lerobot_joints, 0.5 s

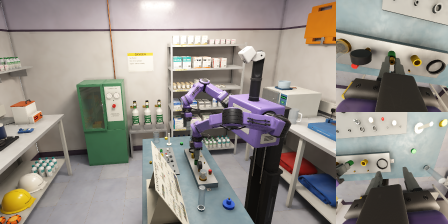R joints 140 67 43 127 -46 -96 80, 400 -262 211, 0 0 -100, 0 -100 0, 59. L joints 109 7 59 100 -55 -70 97, 407 -33 91, -1 0 -100, -11 -99 0, 16. Torso joints 827. Base. Camera 850 1047 792, -22 -92 -32, -97 23 -1
{"right_j1.pos": 140.2, "right_j2.pos": 66.6, "right_j3.pos": 42.9, "right_j4.pos": 127.4, "right_j5.pos": -46.2, "right_j6.pos": -95.7, "right_j7.pos": 80.3, "right_grip.pos": 62, "left_j1.pos": 108.8, "left_j2.pos": 6.8, "left_j3.pos": 59.1, "left_j4.pos": 100.5, "left_j5.pos": -54.7, "left_j6.pos": -70.2, "left_j7.pos": 97.2, "left_grip.pos": 17, "t1.pos": 826.9, "forward.pos": 0.0, "left.pos": 0.0, "turn_left.pos": 0.0}

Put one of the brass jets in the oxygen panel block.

{"right_j1.pos": 140.3, "right_j2.pos": 66.7, "right_j3.pos": 42.9, "right_j4.pos": 127.4, "right_j5.pos": -46.2, "right_j6.pos": -95.7, "right_j7.pos": 80.3, "right_grip.pos": 62, "left_j1.pos": 108.5, "left_j2.pos": 6.9, "left_j3.pos": 58.6, "left_j4.pos": 100.5, "left_j5.pos": -55.5, "left_j6.pos": -69.4, "left_j7.pos": 97.0, "left_grip.pos": 0, "t1.pos": 827.0, "forward.pos": 0.0, "left.pos": 0.0, "turn_left.pos": 0.0}
